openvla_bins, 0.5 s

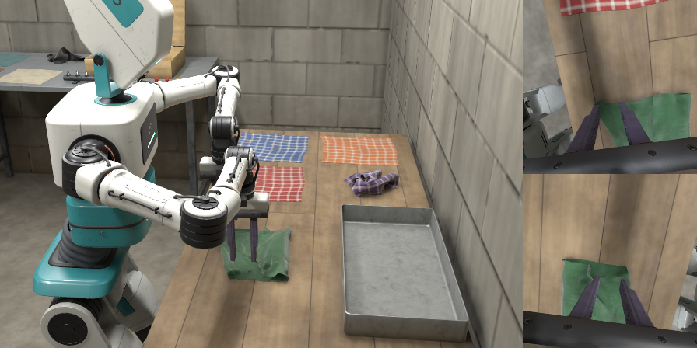R -45 202 1556, 2 91 41, -99 -2 10, 40. L -98 113 1760, 2 91 40, 99 2 -10, 40. Base. Camera 876, 0 -91 -41

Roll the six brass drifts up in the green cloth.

130 128 131 128 126 132 80 115 128 130 128 127 130 80 128 128 128
